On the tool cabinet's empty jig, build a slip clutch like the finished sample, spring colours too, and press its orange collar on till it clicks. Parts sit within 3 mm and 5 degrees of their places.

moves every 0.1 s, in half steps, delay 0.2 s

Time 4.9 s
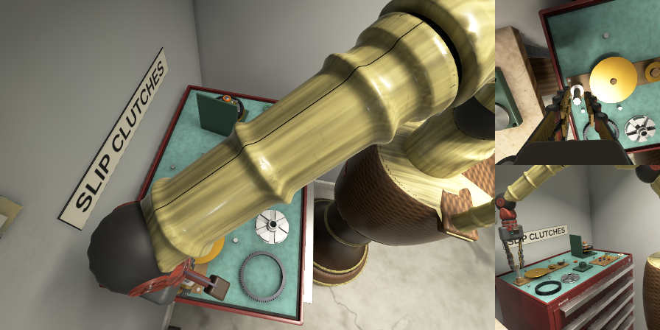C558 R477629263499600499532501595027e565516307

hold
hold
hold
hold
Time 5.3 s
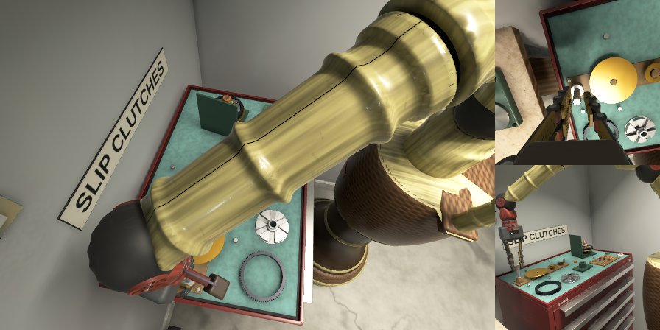C558 R477629263499600499532501595022e565516307

hold
hold
hold
R503488500
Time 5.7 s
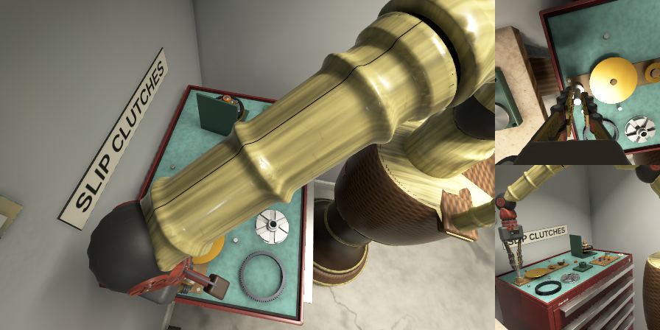C558 R477629263499600499532501595015e565516307

R504474502
R505454506
R511434515
R524432535
R542450562
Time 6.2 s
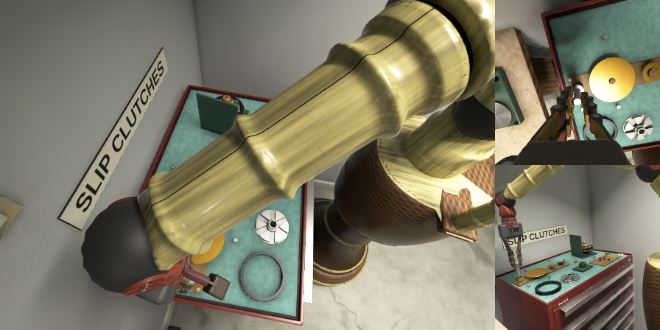C558 R477625263499600499532501595015e566514308

R558476586
R563490594
R563496594
R562498593
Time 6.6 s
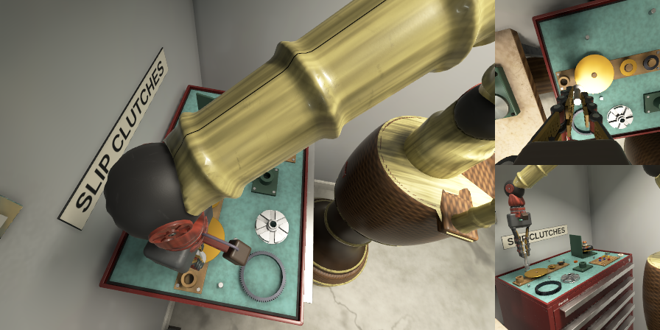C558 R485616274499600499532501595015e575503315

R563498591
R565498593
R564498596
R563496594
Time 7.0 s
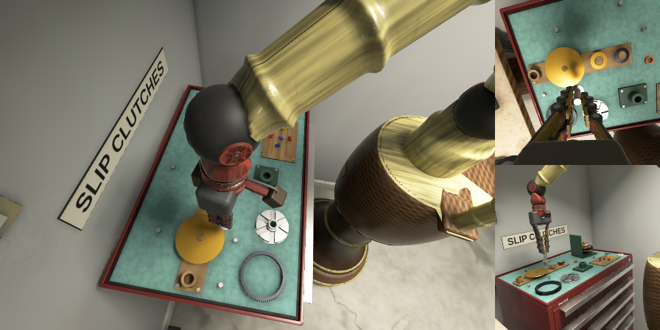C558 R497616293499600499532502595015e585493325

R563496594
R563496594
R560502591
R556508584
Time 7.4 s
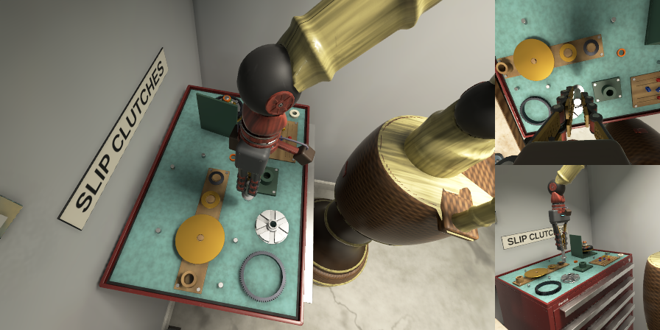C558 R510616312498600499532502595015e596486334

R544516565
R525522539
R511518515
R504510504
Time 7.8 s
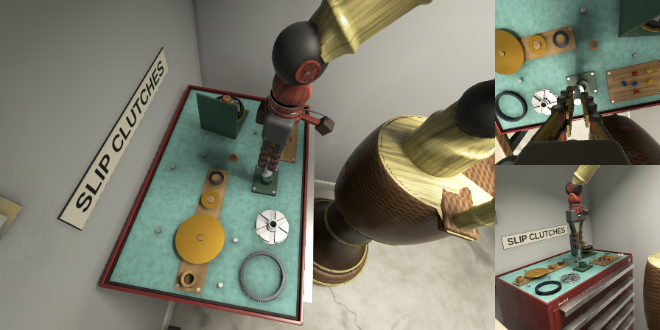C558 R521619329499600499532502595015e604483341

hold
hold
hold
hold
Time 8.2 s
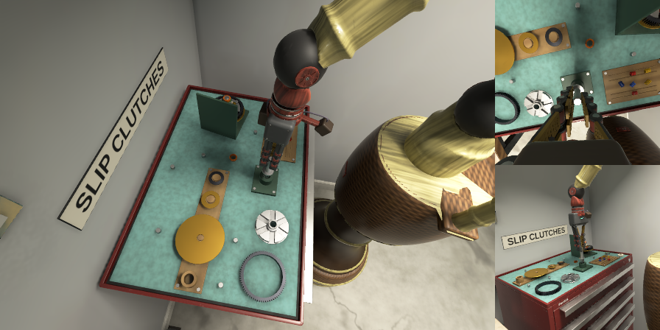C558 R522622331499600500532501595015e603484341

hold
R503498500
R503502500
R503504500
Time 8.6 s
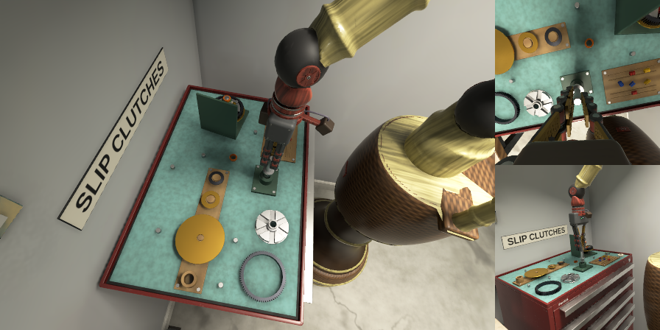C558 R523622331499600500532501595015e603484341

R503506500
R503506500
R504506502
R504506502
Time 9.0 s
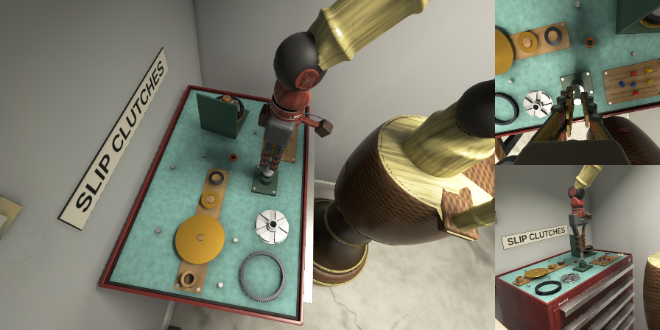C558 R523623331499600500532501595015e602484341

R503506503
R501506501
R501506501
R503506500
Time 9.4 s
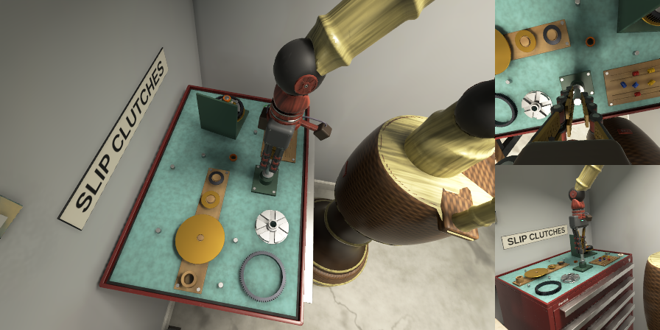C558 R523625331499600500532501595015e601485341

R504506502
R504504502
R504500502500500500511
hold
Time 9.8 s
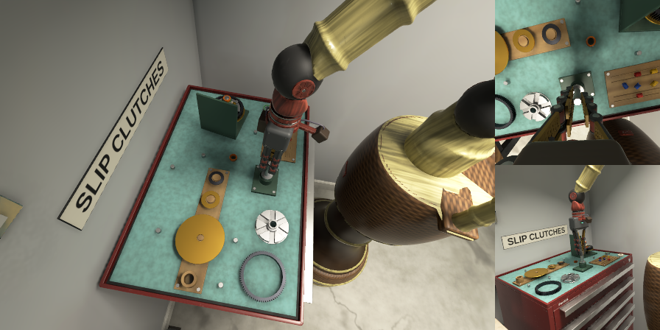C558 R523627331499600500532501595015e600486341

R501496501
hold
hold
hold
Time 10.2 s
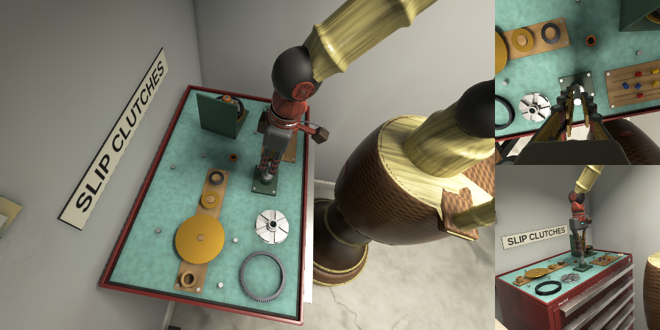C558 R523628331499600500532500595015e599486341

hold
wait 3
R503482500500504500540
R501462499500510500540
R495428491500518503540
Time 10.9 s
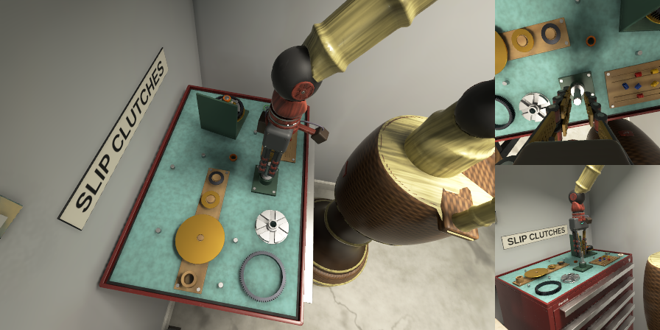C558 R523628331499600500532501595026e599486341

R485408481500526500540
R465412459500530500540
R444436440500532500540
R429474424500532500540
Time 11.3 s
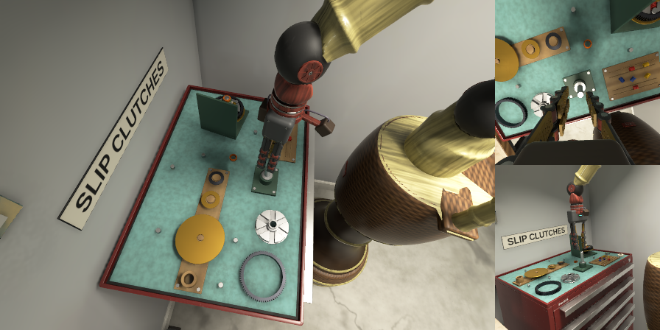C558 R521616329498600500543501590038e605482341

R422504417500532500540
R425530417499532499540
R428538420499534501540
R433548423499534501540
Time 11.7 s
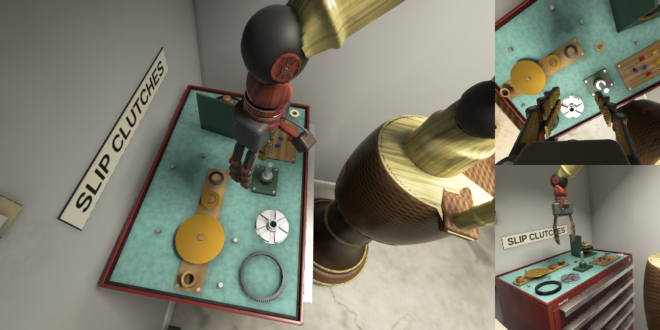C558 R507609314499600501562500579073e596486335

R435552424500532503540
R437564430497532503500
R443574436497532503500
R456588450497530503500
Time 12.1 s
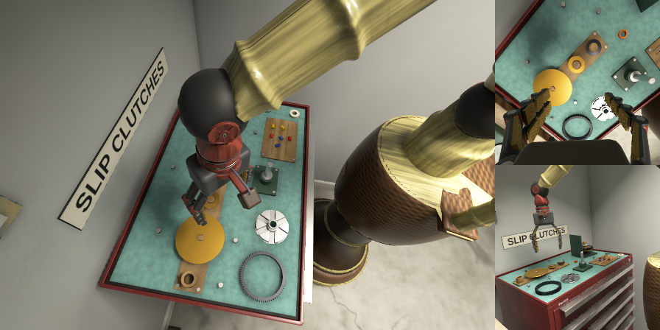C558 R492619298500600501579499562108e580497326

R469590464500528503500
R486574483500522503500
R495548494498514504500
R501520501
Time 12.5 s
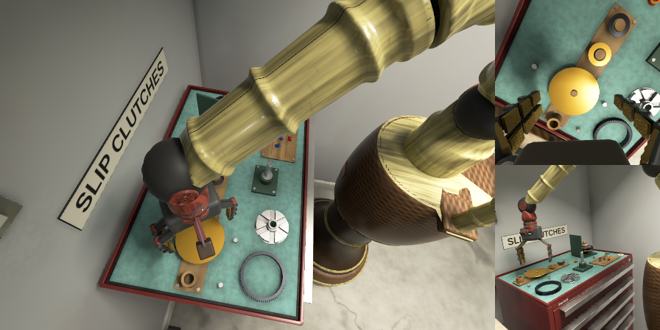C558 R482636287501600501590499543130e567511318

R506506503499502501500
R504498502
hold
R501498501
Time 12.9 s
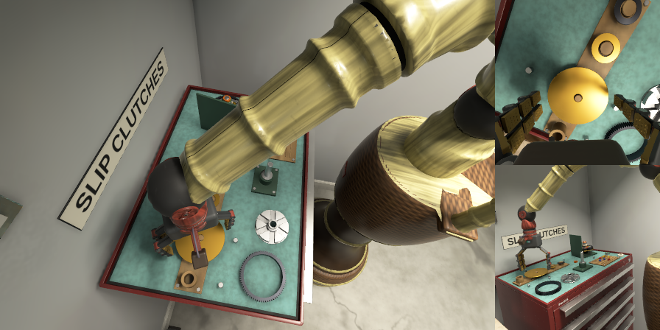C558 R481643286499600500593501537130e564514317

R503504503
R504510504
R506514503
R504514502
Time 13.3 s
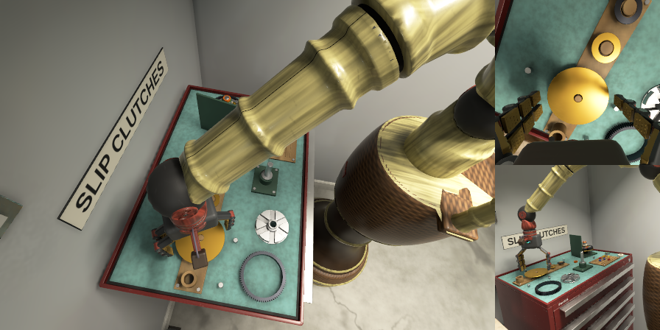C558 R481644286499600500593500537130e564515317

hold
R501500501
hold
R501496501499500501479
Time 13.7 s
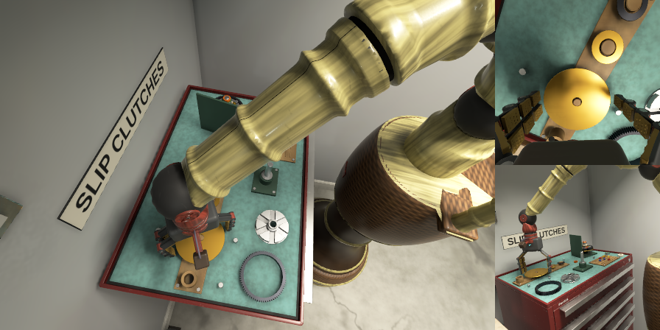C558 R481647286500600500593500537130e563516316

hold
R504496502500500500500
hold
hold
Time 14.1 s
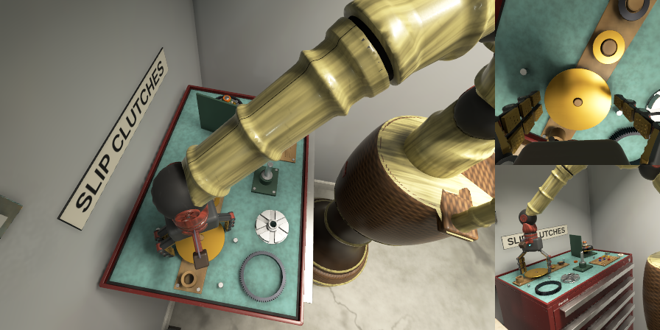C558 R481647286499600500593501537130e563516316

hold
hold
hold
R501488501
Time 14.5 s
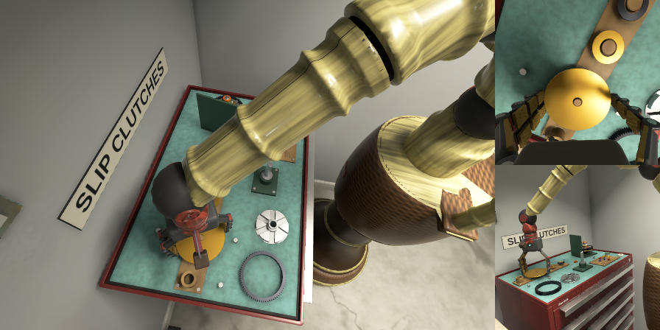C558 R481647286499600500593501537118e563516316

R503474503
R512452513
R533432532
R553428554
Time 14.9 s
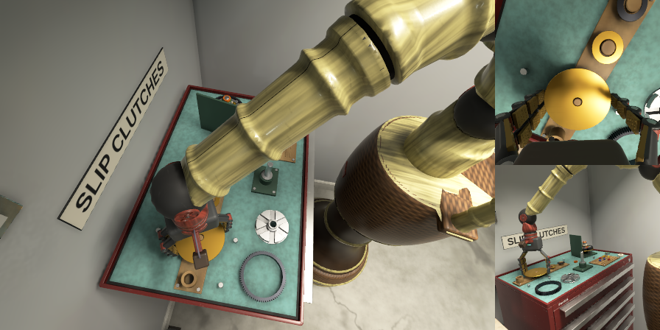C558 R481646286499600500593500537118e564515317

R567438572
R574452579
R575460581
R575458581
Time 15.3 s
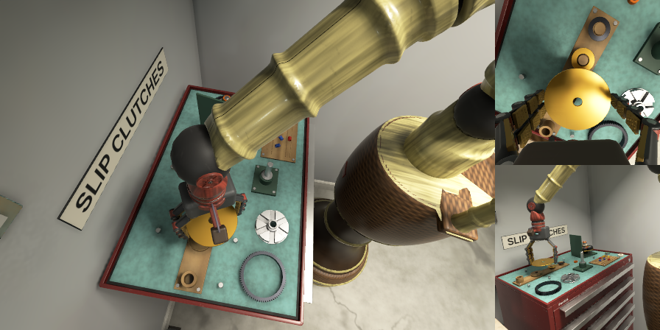C558 R490633296498600500593502537118e574503323

R576458582
R576458582
R576458582
R574474576
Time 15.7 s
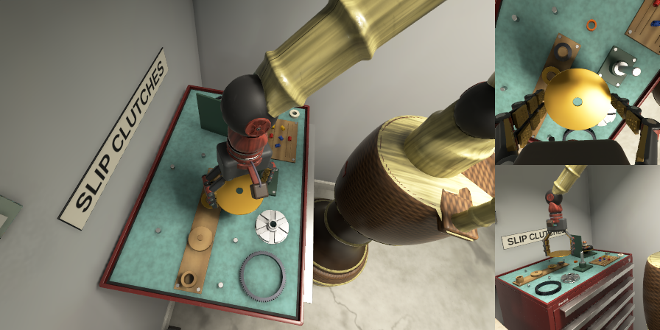C558 R505626312498600500593502537118e588492333

R567498569
R549520553
R524528529
R510524510
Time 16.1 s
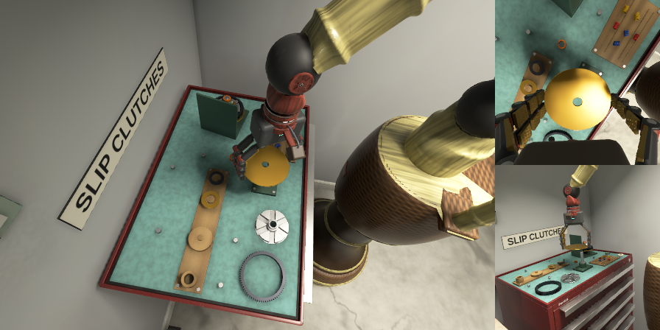C558 R520621327498600500593502537118e601485340

hold
R503498500
Re490492498
hold
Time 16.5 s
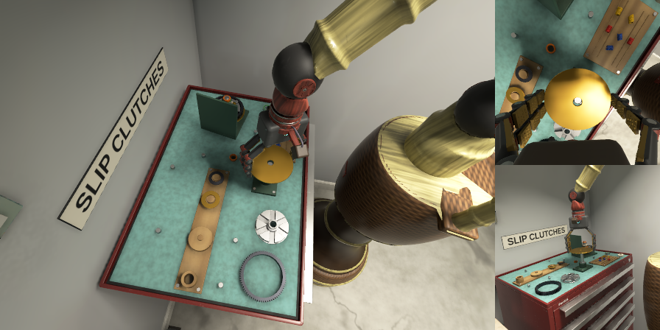C558 R523627331499600500593500537118e600486341

hold
hold
hold
hold
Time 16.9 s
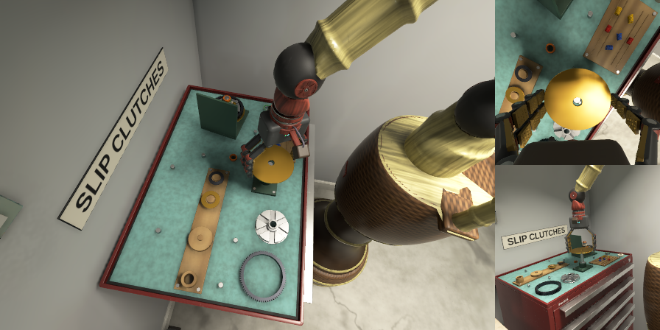C558 R523626331499600500593501537118e600485341

R504498502
R504500502
R501504501
R501506501
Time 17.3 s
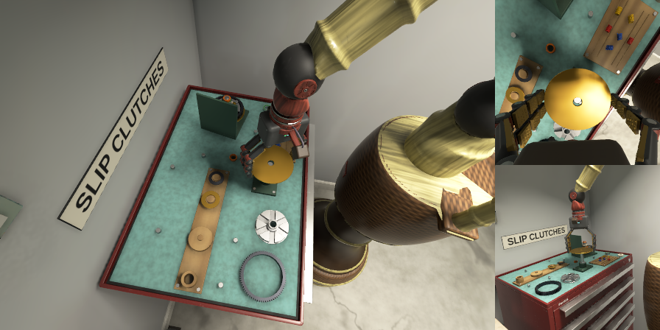C558 R523627331499600500593501537118e600485341

R501508501
R504508502
R504506502
R504506502
